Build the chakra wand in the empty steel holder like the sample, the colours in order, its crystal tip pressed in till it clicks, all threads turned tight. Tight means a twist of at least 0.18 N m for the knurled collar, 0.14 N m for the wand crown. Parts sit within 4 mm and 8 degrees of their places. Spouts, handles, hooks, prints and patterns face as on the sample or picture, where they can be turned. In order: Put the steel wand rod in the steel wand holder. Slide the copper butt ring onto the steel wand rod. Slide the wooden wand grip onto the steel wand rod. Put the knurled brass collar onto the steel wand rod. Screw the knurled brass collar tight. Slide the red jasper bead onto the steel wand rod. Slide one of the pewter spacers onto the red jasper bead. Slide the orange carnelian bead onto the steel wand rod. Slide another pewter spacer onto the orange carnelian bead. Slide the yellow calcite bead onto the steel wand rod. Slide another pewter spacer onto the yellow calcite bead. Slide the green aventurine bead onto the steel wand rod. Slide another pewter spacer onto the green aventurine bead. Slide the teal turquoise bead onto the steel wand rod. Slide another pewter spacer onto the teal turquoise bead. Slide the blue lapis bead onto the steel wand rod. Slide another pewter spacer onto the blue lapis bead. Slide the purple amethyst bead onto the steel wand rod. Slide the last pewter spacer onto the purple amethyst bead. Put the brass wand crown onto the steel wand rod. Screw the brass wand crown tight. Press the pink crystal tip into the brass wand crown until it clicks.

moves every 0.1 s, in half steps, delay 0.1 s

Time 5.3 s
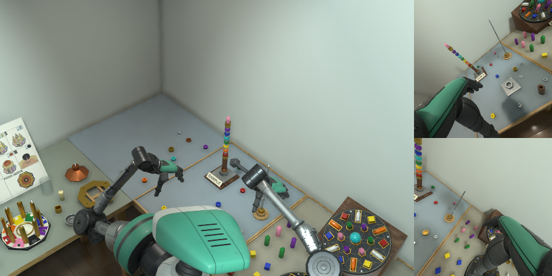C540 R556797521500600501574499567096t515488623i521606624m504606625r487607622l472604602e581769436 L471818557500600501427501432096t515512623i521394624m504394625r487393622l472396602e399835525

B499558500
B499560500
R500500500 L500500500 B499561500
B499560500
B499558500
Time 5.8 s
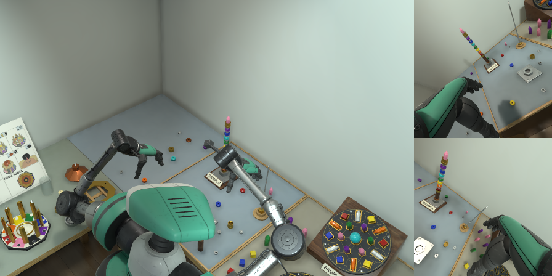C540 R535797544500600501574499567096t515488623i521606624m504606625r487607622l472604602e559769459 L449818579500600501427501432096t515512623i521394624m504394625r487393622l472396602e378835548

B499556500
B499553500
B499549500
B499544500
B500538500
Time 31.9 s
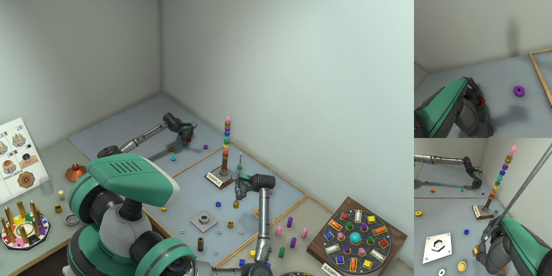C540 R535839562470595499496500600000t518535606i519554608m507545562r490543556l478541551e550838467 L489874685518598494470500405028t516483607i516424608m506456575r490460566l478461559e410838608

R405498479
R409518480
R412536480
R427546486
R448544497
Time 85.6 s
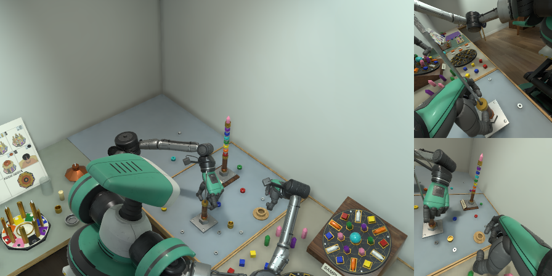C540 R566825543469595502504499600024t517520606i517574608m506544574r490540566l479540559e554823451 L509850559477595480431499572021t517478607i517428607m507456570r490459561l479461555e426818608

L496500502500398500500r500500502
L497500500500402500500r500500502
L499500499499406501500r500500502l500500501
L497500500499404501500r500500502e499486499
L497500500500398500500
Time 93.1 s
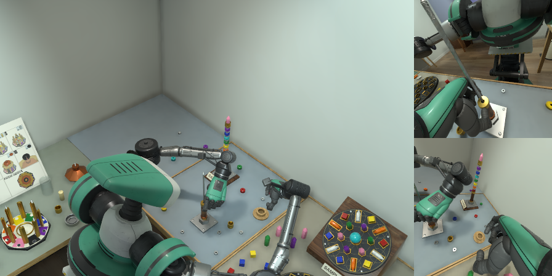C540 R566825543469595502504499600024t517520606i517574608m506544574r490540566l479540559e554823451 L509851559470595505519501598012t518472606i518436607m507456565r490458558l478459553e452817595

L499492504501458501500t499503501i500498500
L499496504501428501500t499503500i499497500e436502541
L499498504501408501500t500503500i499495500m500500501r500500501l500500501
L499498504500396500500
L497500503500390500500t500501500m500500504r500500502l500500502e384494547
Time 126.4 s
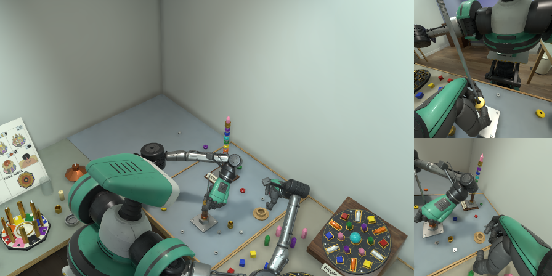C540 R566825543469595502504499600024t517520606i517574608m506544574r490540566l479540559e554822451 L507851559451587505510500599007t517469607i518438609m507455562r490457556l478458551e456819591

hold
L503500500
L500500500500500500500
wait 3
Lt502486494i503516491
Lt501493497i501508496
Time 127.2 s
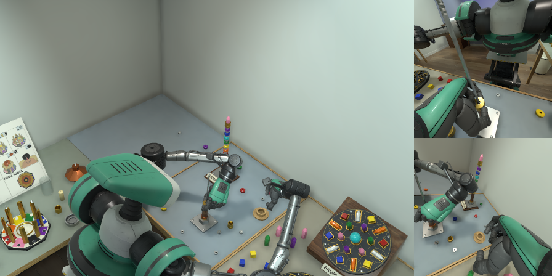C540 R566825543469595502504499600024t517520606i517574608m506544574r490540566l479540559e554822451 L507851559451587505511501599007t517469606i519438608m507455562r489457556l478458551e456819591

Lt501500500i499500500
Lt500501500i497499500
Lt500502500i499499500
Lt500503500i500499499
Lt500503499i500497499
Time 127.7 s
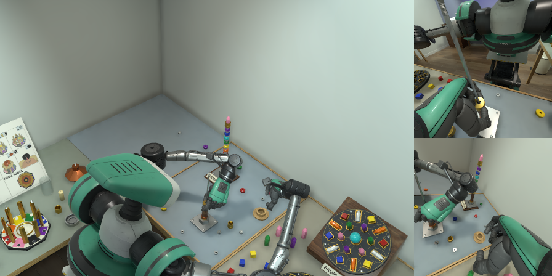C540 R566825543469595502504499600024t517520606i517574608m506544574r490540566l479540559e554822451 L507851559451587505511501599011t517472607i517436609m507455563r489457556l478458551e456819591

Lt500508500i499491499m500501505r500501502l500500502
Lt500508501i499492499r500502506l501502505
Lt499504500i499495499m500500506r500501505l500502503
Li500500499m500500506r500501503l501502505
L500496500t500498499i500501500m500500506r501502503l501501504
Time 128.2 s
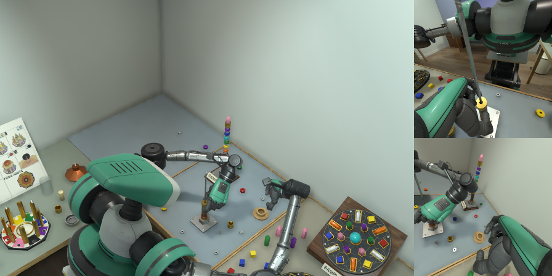C540 R566825543469595502504499600024t517520606i517574608m506544574r490540566l479540559e554822451 L507851559450587505511501599022t516479607i517428607m507456569r490459561l478460555e456819591

L503494500500498500500m500501505r501502503l501501504e500490500
Lm499500503r500501503e499488501
hold
Lm500500501l500500501
Lr500499501
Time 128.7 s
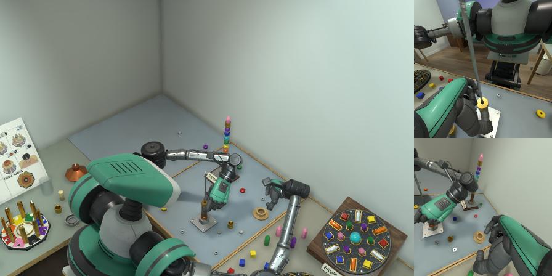C540 R566825543469595502504499600024t517520606i517574608m506544574r490540566l479540559e554823451 L508850559450587504510501600020t517477606i517428608m506457575r490461565l479461560e456817591

Lr500499501
L500498500500490500500r500499501
L500498500501478501500
L499500501501458501500
L499500501500436500500
L499500504500434500500m500500499e426506549
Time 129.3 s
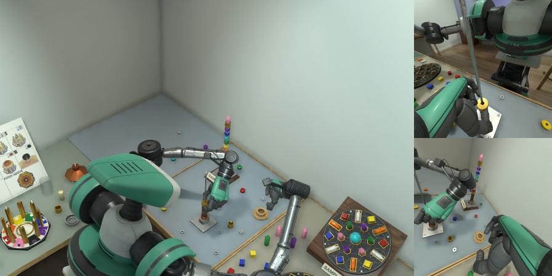C540 R566825543469595502504499600024t517520606i517574608m506544574r490540566l479540559e554823451 L508850559451587491481500598020t517477606i517428608m506457575r490460566l479461560e449819597

L499498504500448500500
L500498500500468500500
hold
hold
hold
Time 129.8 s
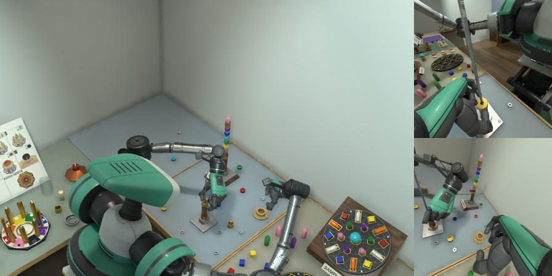C540 R566825543469595502504499600024t517520606i517574608m506544574r490540566l479540559e554822451 L508850559455587478457500590020t517477606i517428608m506457574r490460566l479461560e441819602

hold
L497504500t501495500i501505500
L497508497
Lt500496500i500505500m500500501
Lt499503500i500505500
L499500501i500505500
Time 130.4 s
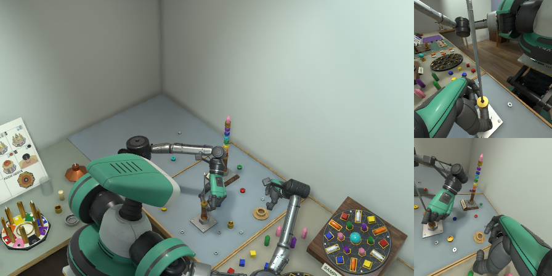C540 R566825543469595502504499600024t517520606i517574608m506544574r490540566l479540559e554822451 L508851558455587478457500590013t518473606i517434608m506457574r490460566l479461560e440820603

Li501505500
L500500500i501505500
Li500501500
Lt501493498i501506497m500500498r500500499l500500499
L500500500500502500500t501486495i502511493m500500497r500500497l501500497
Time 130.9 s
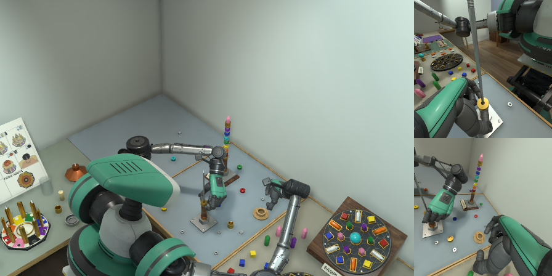C540 R566825543469595502504499600024t517520606i517574608m506544574r490540566l479540559e554822451 L508851558455587478457500590015t517477606i518439608m506457574r490460566l479461560e440820602

L499500499500512500500t502482493i503515490m500500497
L499498499500522500500t501485494m500500497r500500497
L500498497500530500500t501484493i503518490m500500497r500500497l501500497
L497498497499532499500t500484493m500500497
L497498497499532499500m500500497r500500497e531490479
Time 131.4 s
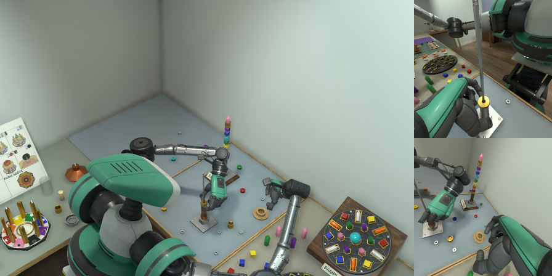C540 R566825543469595502504499600024t517520606i517574608m506544574r490540566l479540559e554822451 L508851559452587486472500596010t519472607i519438608m506457569r490460561l479461556e447820599

L499498499500530500500m500500497r500499497l500500498
L499500499501530499500
L497500497501530499500t499484491m500500497r500499498l500499498
L496500499500532500500
L496500499500530500500t498484491m500499498r499499498
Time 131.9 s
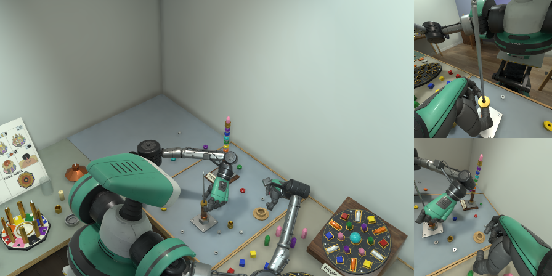C540 R566825543469595502504499600024t517520606i517574608m506544574r490540566l479540559e554822451 L508851559451587498498500600010t520472608i518438608m506457565r490459558l479460553e454818593

L497498500500520500500
Lt497484491m500499499l500499499
hold
Lm500499499r500498499l500499499
L499498499500500500500
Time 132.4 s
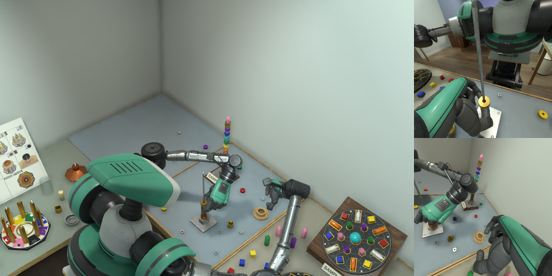C540 R566825543469595502504499600024t517520606i517574608m506544574r490540566l479540559e554822451 L508851559450587503509501600010t520472608i518438608m506455563r490458556l478459551e456818591

hold
hold
L497498500
L499498499500500500500t496484490l500499500
hold
hold
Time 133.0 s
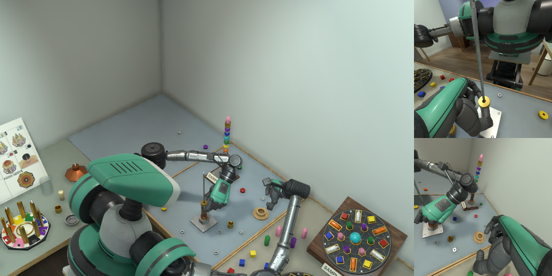C540 R566825543469595502504499600024t517520606i517574608m506544574r490540566l479540559e554822451 L508851559450587502507501600011t520472608i518438608m506455563r490457556l478458551e456818591

hold
Lt497484492i504518491
Lt498492496i502509496
Lt500501500i500501500
Li500499500
Lt500502500i500498500
Lt499502500i500498500
Lt499504500i499497499
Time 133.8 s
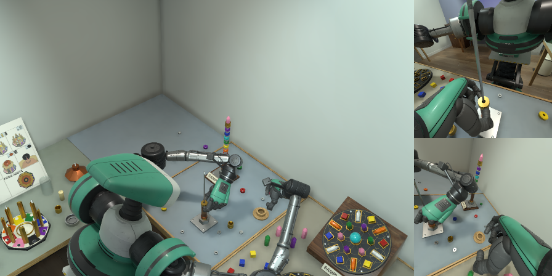C540 R566825543469595502504499600024t517520606i517574608m506544574r490540566l479540559e554822451 L508851558450587503508501600014t520474608i518436608m506455563r490457556l478458551e456818591

Lt498507500i499492499m500501505r500501502l500500502
Lt497504498m500501506r500502506l501502505
Lt498501498i500496500m500500506r500502504l501504505
Lt499498499i500499500m500500506r500502507l501502505
L499496501m500501505l500500503
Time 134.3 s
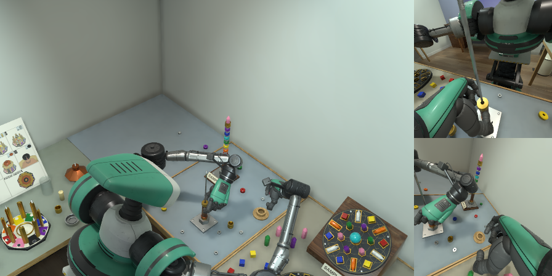C540 R566825543469595502504499600024t517520606i517574608m506544574r490540566l479540559e554822451 L508851558450587503508501600022t517480606i517428608m506456569r490459561l478461556e456818591

L497492503503502500500m500501504r500501505l500500503e499488501
L496492502r500500502e499484501
hold
hold
hold
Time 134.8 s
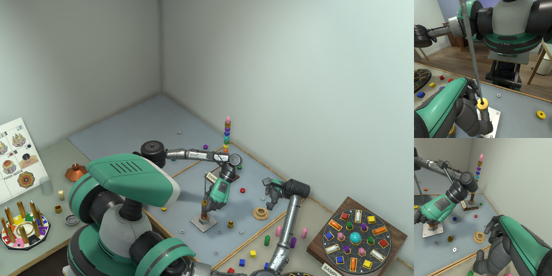C540 R566825543469595502504499600024t517520606i517574608m506544574r490540566l479540559e554822451 L508850559450587504509500600020t517478607i517428608m506457574r490460566l478461559e456816591

Li500499500m500500501
hold
hold
L503498500
L507498498499496499500
L514498500500490497500
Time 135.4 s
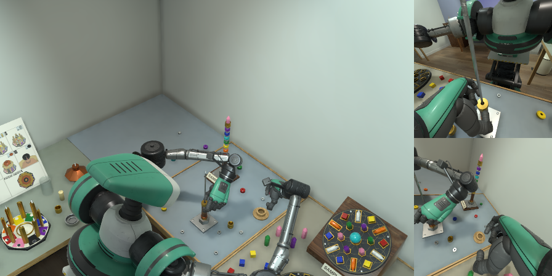C540 R566825543469595502504499600024t517520606i517574608m506544574r490540566l479540559e554822451 L508850559450587504509500600021t517478607i517428608m506457574r490460566l478461559e456816591

L520498502501482496500
L526496508500474494500
L526494516500466494500t500499500
L518494522501462493500i500501500l501500500
L508494527501462493500t500497499i500503499m500500498r500500499l501500499
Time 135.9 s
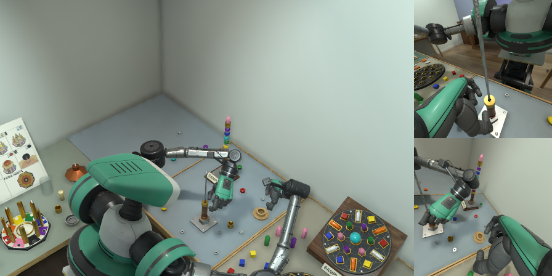C540 R566825543469595502504499600024t517520606i517574608m506544574r490540566l479540559e554822451 L514849561454589494487500599020t517478607i517428608m506457575r490460566l478461559e453816594

L498492528503462491500t500498500i500503500m499500500r500500501l501500500e449494540
L494492527503462491500i500501500r500499500e439492541
L488494524503460491500t500498499i500502499m500500498r500499498l500499499
L486496523503460494500t500501500i500501500m501500500r499500500l500500501
L487494523503462494500t500499499i501503499m501500499r500500499l500500499
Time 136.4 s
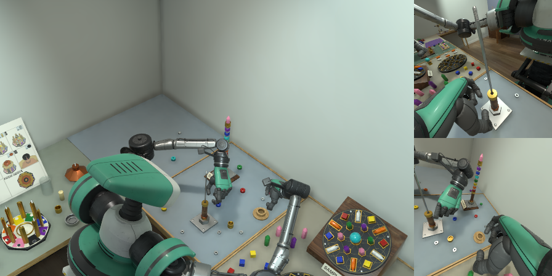C540 R566825543469595502504499600024t517520606i517574608m506544574r490540566l479540559e554823451 L514848567466592481453500588016t517475606i517431607m506457573r490459565l479461559e438816604

L487494523504462493500t500501501i500499501m500500502r500500501l500500501
L485496522505462494500t500498500i500502500m499500500l500500499
L484496520505462494500t500500501i500500501m500500501r500500501l500500501
L484496520504462496500e435488516
L484496520506462497500
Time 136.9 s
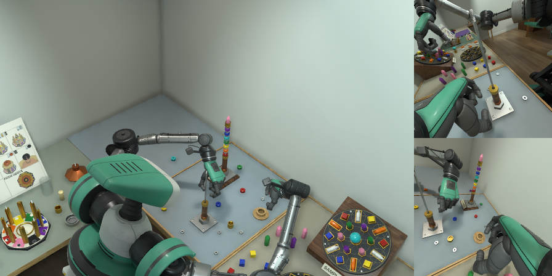C540 R566825543469595502504499600024t517520606i517574608m506544574r490540566l479540559e554823451 L510847573478595475426501567015t517474607i517432607m506457574r490460566l478461559e421815609

L482498522507462496500
L481498520507462496500
L479498522507462496500
L479496522507462498500
L478496523507462498500
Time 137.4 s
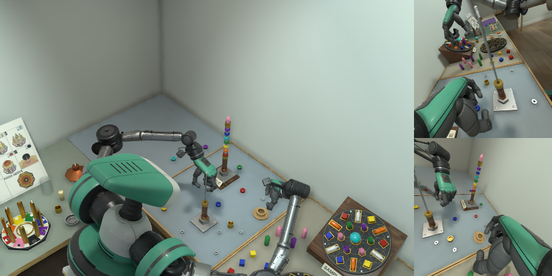C540 R566825543469595502504499600024t517520606i517574608m506544574r490540566l479540559e554822451 L507847578489596475409501541015t517475607i518432608m507457574r490460566l478461560e408813611

L477498525507462498500
L470498532508464500500
L460498542508468500500e440488490
L446500557506478500500
L433500568503490500500
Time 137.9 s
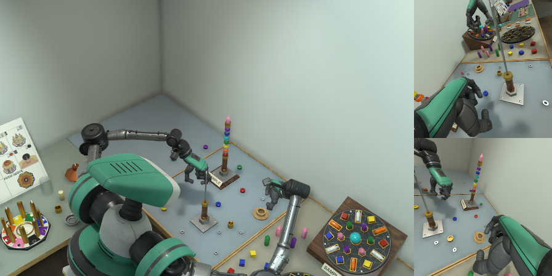C540 R566825543469595502504499600024t517520606i517574608m506544574r490540566l479540559e554822451 L498846587499598480400501507015t517475607i518432608m507457574r490460566l478461560e390811609

L421502574
L419502577500500500500
L416504575
L416504572
L414504570
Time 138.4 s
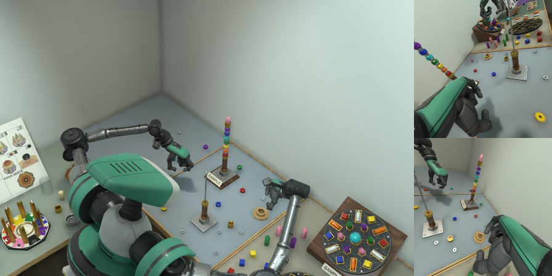C540 R566825543469595502504499600024t517520606i517574608m506544574r490540566l479540559e554822451 L477847607500598481400501504015t517475607i518432608m507457574r490460566l478461560e371814602

L413502569
L410502566
L408500562
L405498559
L404496555
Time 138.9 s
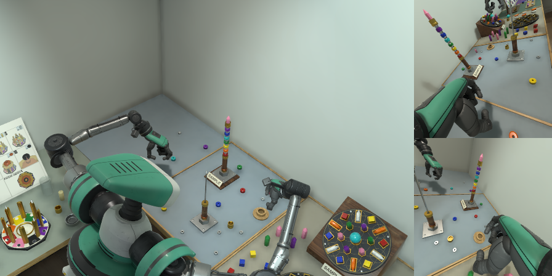C540 R566825543469595502504499600024t517520606i517574608m506544574r490540566l479540559e554822451 L454848624500598481400501504015t517475607i518432608m507457574r490460566l478461560e359815594

L407496546e470506474
L415494538e474508478
L429494529e481510482
L444492521
L461496512
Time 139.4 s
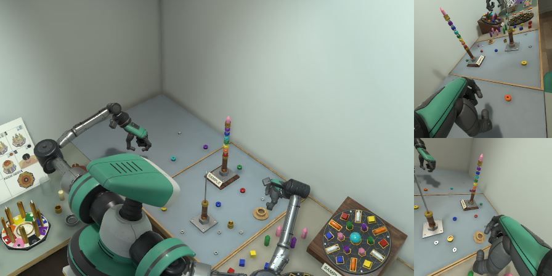C540 R566825543469595502504499600024t517520606i517574608m506544574r490540566l479540559e554823451 L432847634500598480400501504015t517475607i518432608m507457574r490460566l478461560e352816588

L479496508
L492498503
hold
hold
hold
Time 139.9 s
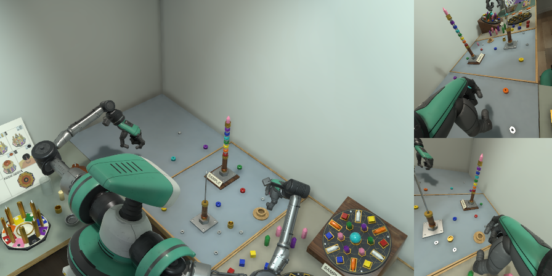C540 R566825543469595502504499600024t517520606i517574608m506544574r490540566l479540559e554823451 L427846635499598480400500504015t517475607i518432608m507457574r490460566l478461560e352816587

R500494500 L500494500
R499488501 L499488499500502500500
R497480506500502500500 L494480497
R495476511 L487478493500504500500
R487480529500502500500 L473490488500506500500
R479490549500504500500 L458508483500508500500
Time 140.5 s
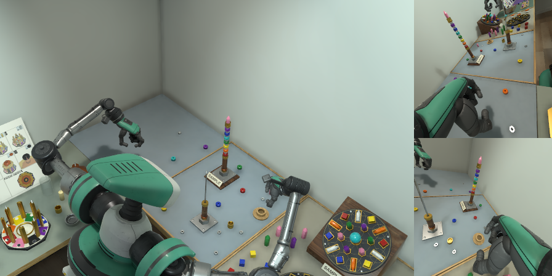C540 R566821544469595502505499600024t517520606i517574608m506544574r490540566l479540559e554821453 L426843635499598480400500506015t517475607i518432608m507457574r490460566l478461560e352816587

R471508569500506500500 L450532483500512500500
R467528579500508500500 L451552484500516500500
R467546582500510500500 L461572486500518500500
R470556579500512500500e494514536 L471584487500520500500
R474562574501512499500 L478584488500518500500e494508492
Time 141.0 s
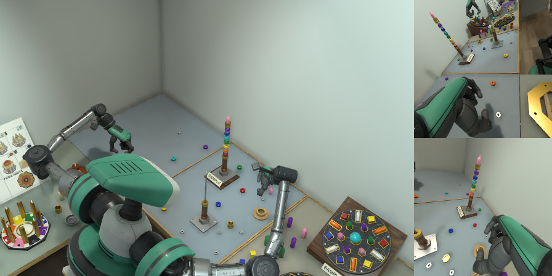C540 R558827563469595504511500599024t517520606i517574608m506544574r490540566l479540559e553823467 L414855630497598481402500519015t517475607i518432608m507457574r490460566l478461560e346817580

R478566573501512499500 L483576489500514500500
R481568573500512500500 L488560492500510500500
R484568573500512500500 L494546497500506500500
R485570571501512499500 L499528499
R486572570501512499500 L500514500
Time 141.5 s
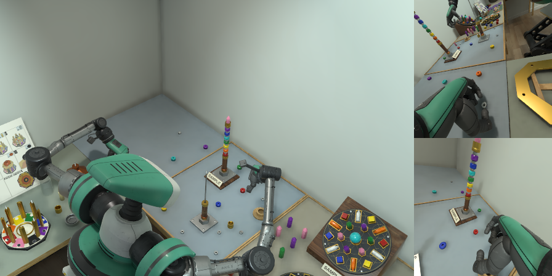C540 R552845583469595506522500598024t517520606i517574608m506544574r490540566l479540559e550828479 L411872628495598481404500529015t517475607i518432608m507457574r490460566l478461560e346818580

R489574567501510499500
R490574563501508499500 L500502500
R492572553500508500500
R493566543
R497552527501504499500e485512519
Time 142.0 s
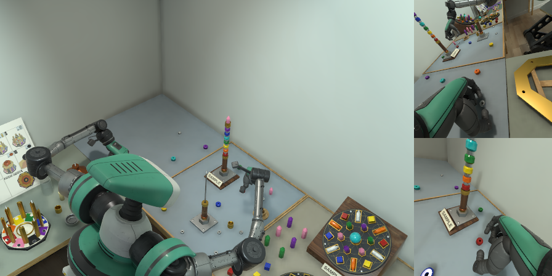C540 R550864599470595508529501596024t517520606i517574608m506544574r490540566l479540559e543834490 L411873629495598481404500529015t517475607i518432608m507457574r490460566l478461560e346818580

R499538513
R500520503
R500512500
hold
hold
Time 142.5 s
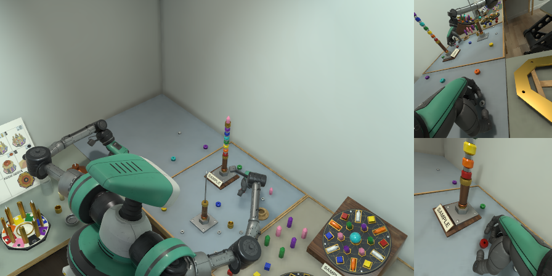C540 R549871602471595509530500595024t517520606i517574608m506544574r490540566l479540559e542836491 L411873628495598481404500529015t517475607i518432608m507457574r490460566l478461560e346817580

hold
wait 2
R501502499
R501506499
R503508497
R503510497500498500500
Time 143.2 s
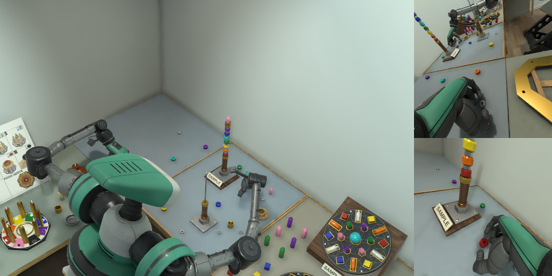C540 R550872602471595509530500595024t517520606i517574608m506544574r490540566l479540559e542836491 L411873628495598481404500529015t517475607i518432608m507457574r490460566l478461560e346817580

R504510498
R501508501
R503508503
R503510503
R504510504
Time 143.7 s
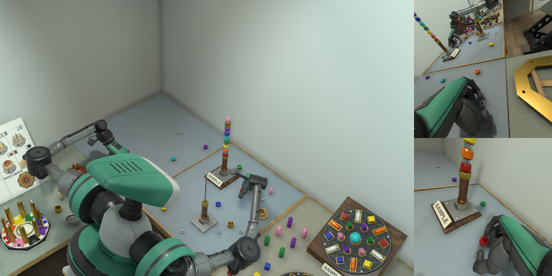C540 R551875602470595509529500596024t517520606i517574608m506544574r490540566l479540559e541837492 L411873628495598481404500529015t517475607i518432608m507457574r490460566l478461560e346817580

R502508504
R502508504
R502510504
R503510503
R503510503
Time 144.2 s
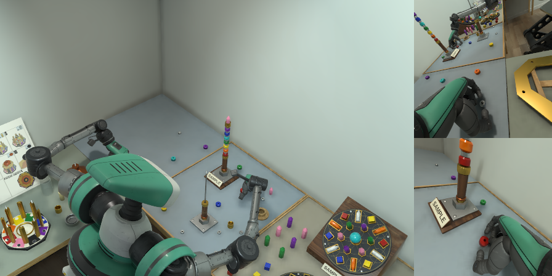C540 R551878603470595509529500596024t517520606i517574608m506544574r490540566l479540559e540838493 L411873628495598481404500529015t517475607i518432608m507457574r490460566l478461560e346817580

R504510504
R499498499i499500500
hold
hold
hold
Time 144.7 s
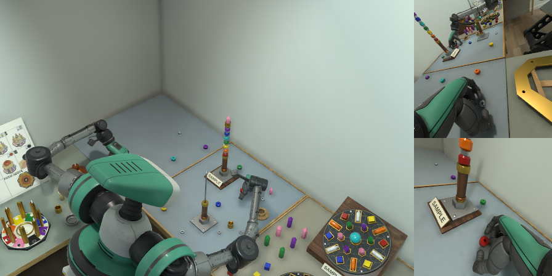C540 R551878603470595509529500596024t517520606i516574608m506544574r490540566l479540559e540838493 L411873629495598481404500529015t517475607i518432608m507457574r490460566l478461560e346817580

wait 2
R501498499t500504500i500495500
R501496499
Rt501505500i501495500
Ri501495500
Rt500502500i500495500
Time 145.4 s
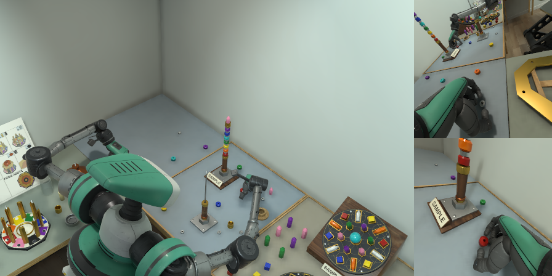C540 R551877603471595509529500596018t517523607i517569608m506544574r490540566l479540559e540838493 L411873628495598481404500529015t517475607i518432608m507457574r490460566l478461560e346817580

R500500500t500502500i500495500
Rt500502500i500495500
Rt501503500i501495500
Rt501504500i501495500
Rt500500499i500499499
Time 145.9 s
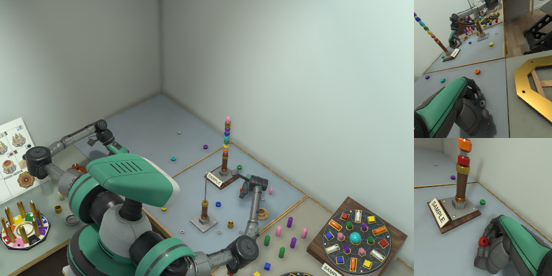C540 R551877603471595509529500596011t518527607i518563608m506544574r490540566l479540559e540838493 L411873628495598481404500529015t517475607i518432608m507457574r490460566l478461560e346817580

Rt499502498i500497498m500500498r500501498l500500498
Rm501500497r500500497
Rt500504499l500500497
Ri501496499m500500497r500500497
R500496500t501502500m500500497r500500497l500500498
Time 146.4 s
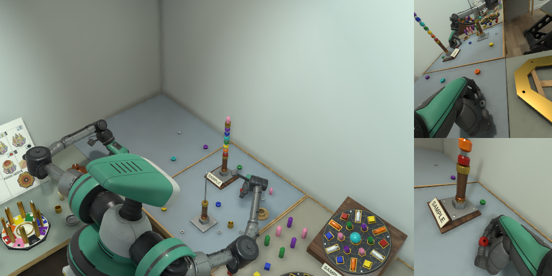C540 R551877603471595509529500596009t517529606i518562608m507544571r491540563l479540557e540838493 L411873628495598481404500529015t517475607i518432608m507457574r490460566l478461560e346817580

R499490499m500500497l500500498
R497476494500496500500t500501499m500500497r499501498l500501498
R494460489500494500500
R488438478500488500500
R479422467500484500500
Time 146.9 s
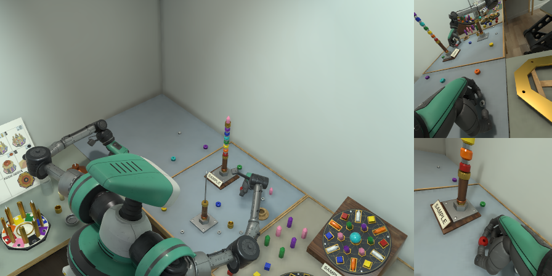C540 R550871601470595508526500596009t518529606i518562608m506544567r490541560l478541554e542836491 L411873629495598481404500529015t517475607i518432608m507457574r490460566l478461560e346817580

R476414458500478500500
R473414453499476501500
R473414450499472501500e519470477
R472416448499470501500e516468480
R472416448499470501500
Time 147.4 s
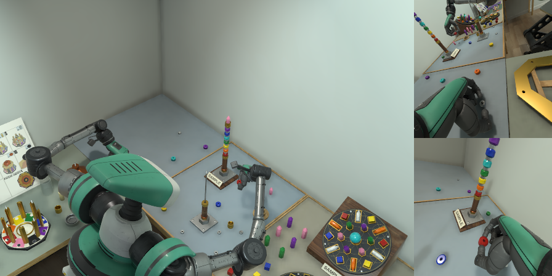C540 R545852591470595503509500600009t517529606i518562608m506544567r490541560l478541554e546831486 L411873628495598481404500529015t517475607i518432608m507457574r490460566l478461560e346817580

R469416449499468501500
R469418446499466501500
R469418446500466500500
R469418446500468500500
R467416447499468501500
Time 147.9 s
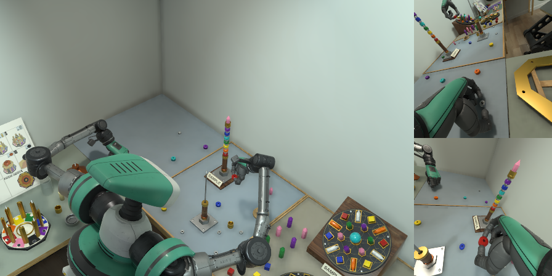C540 R536829576471595493478500598009t517529606i518562608m506544567r490541560l478541554e549822482 L411873628495598481404500529015t517475607i518432608m507457574r490460566l478461560e346817580

R463418449499468501500e500462503
R458420449499468501500
R451424450499470501500
R444428455499474501500
R434438465499476501500
